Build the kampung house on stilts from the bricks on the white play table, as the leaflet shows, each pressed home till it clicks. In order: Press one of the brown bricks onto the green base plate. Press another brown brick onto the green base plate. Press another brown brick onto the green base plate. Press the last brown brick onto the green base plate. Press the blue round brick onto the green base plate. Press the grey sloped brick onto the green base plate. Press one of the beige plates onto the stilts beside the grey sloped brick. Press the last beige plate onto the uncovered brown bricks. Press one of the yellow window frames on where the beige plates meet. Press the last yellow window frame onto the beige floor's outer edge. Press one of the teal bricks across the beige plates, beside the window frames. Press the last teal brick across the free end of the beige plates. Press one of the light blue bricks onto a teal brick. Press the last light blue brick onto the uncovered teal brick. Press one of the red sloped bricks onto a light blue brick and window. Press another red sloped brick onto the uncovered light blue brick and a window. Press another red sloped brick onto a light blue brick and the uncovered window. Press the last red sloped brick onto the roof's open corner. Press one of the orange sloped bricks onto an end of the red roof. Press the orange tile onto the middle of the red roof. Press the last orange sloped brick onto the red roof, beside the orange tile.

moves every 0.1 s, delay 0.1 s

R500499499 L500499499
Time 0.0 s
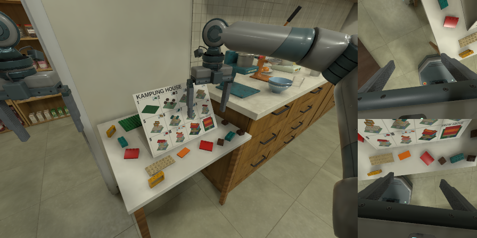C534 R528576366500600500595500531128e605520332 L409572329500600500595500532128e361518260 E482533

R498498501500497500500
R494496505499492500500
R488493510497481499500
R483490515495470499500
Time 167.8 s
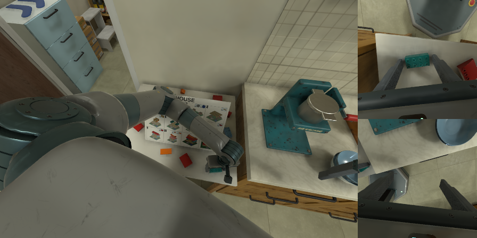C559 R630625257500600500583500444128e657526183 L548697288500600500400500492080e482618340 E534558

hold
L499500500500500499460
L499499500500500499460
L499499499500500500460
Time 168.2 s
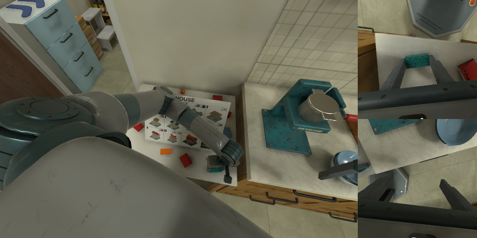C559 R630625257500600500583500444128e657526183 L548697288500600500400500492063e482618340 E534558

L499499499500500500490
L499499499500500500490
L499499500500500500490
hold
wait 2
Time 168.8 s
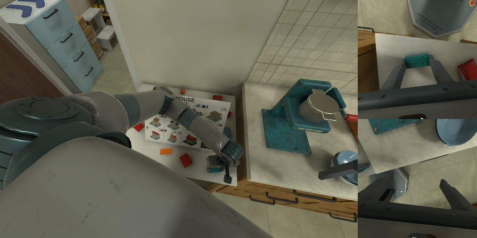C559 R630625257500600500583500444128e657526183 L548697288500600500400500492062e482618340 E534558

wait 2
L499491500
L498480502500499500500
L494463511500496500500
L489450521500493500500
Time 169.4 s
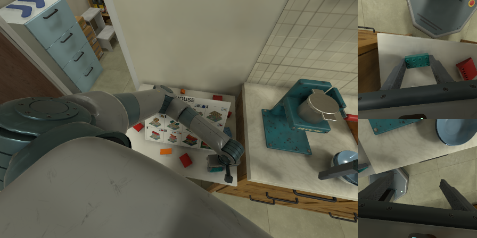C559 R630625257500600500583500444128e657526183 L548692289500600500400500491062e482616342 E534558

L484442533500490500500
L481440539500488500500
L479441544500487500500
L479441546500486501500
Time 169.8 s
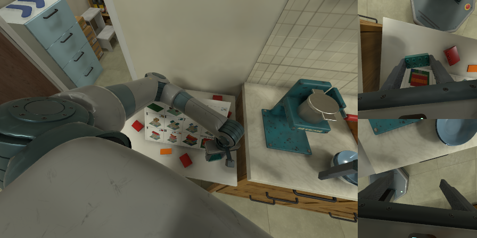C559 R630625257500600500583500444128e657526182 L543674300501600500402501480062e476609349 E534558

L479441546500485501500
L479441545500484501500
L478442545500483501500
L478442546500483500500
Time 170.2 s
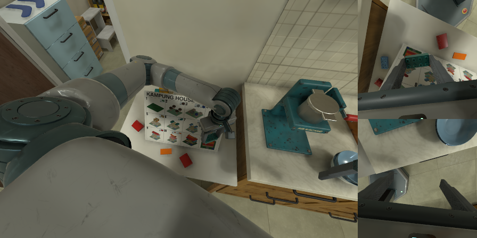C559 R630625257500600500583500444128e657526182 L535651318500600500408500460062e463593361 E534558

L478442546500482500500e468449521
L478442546500482500500e468444519
L478444548500481501500e468448515
L477448550500481501500e466458509
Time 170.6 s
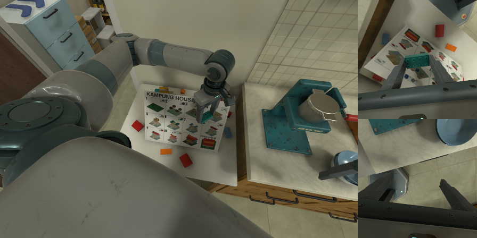C559 R630625257500600500583500444128e657526182 L529633332500600500418500443062e454579366 E534558

L475457555500481500500
L472468561500481500500
L470487565500481500500
L469504566501481500500
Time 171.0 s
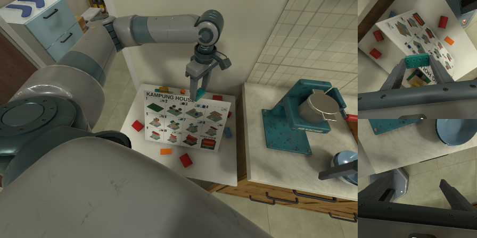C559 R630625257500600500583500444128e657526182 L521619352500600499433499426062e440567368 E534558

L469522562501481500500
L469535558501482500500
L470545553501482500500
L470551549501483500500
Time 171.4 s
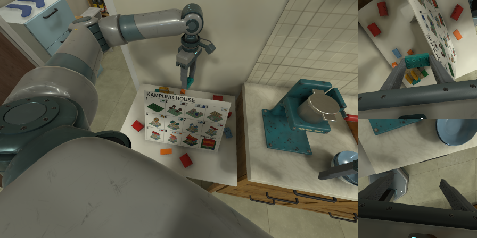C559 R630625257500600500583500444128e657526182 L510626373500600499452499412062e427567366 E534558

L471553547501483500500
L471554546501484501500
L471554546501485501500
L471555546502485500500
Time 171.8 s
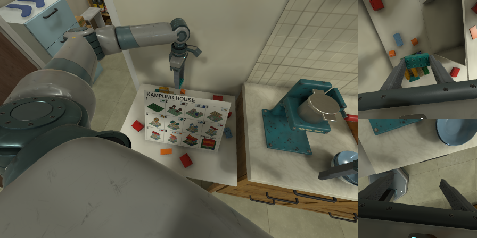C559 R630625257500600500583500444128e657526182 L499647392500600498473498404062e420574362 E534558

L472556545502487500500
L474556542502488500500
L479553534501490500500
L485548525501492500500
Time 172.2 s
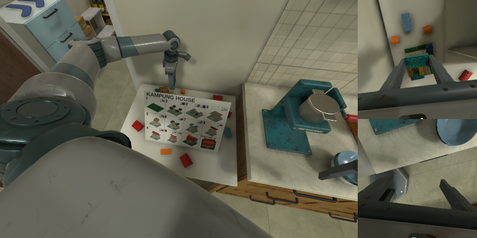C559 R630625256500600500583500444128e657526182 L490666408500600498488498401062e422581360 E534558

L492537513501495500500
L497526505
L500514500
L500506499501500500500
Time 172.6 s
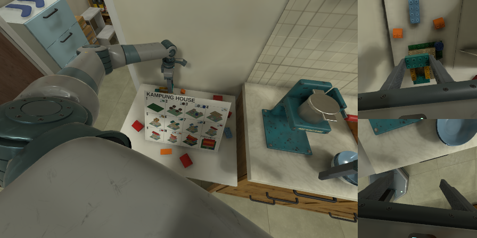C559 R630625256500600500583500444128e657526182 L488676411500600499493499400062e424586359 E534558

hold
hold
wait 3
L501498498
hold
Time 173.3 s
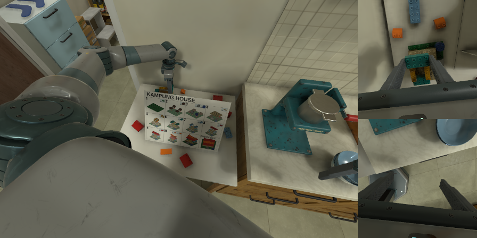C559 R630625256500600500583500444128e657526182 L488677411500600500493500400062e424586359 E534558

hold
L500499499
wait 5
L499508499
L499517499
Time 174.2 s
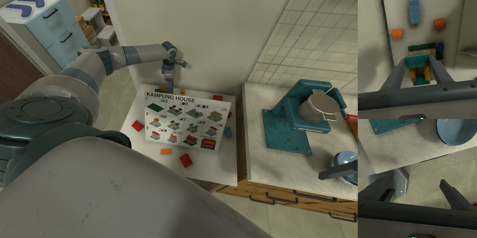C559 R630625256500600500583500444128e657526182 L488677411500600500493500400062e425587359 E534558

L499524498
L498524499
L498519499
L497512500
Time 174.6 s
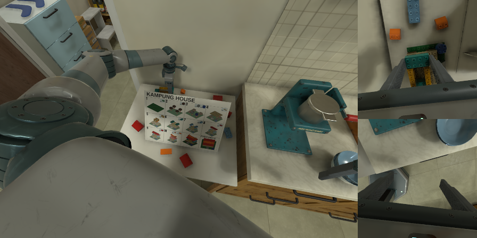C559 R630625256500600500583500444128e657526182 L488684411500600499493499400062e427590358 E534558

L498507499
L498505499
L499502498
L499500497
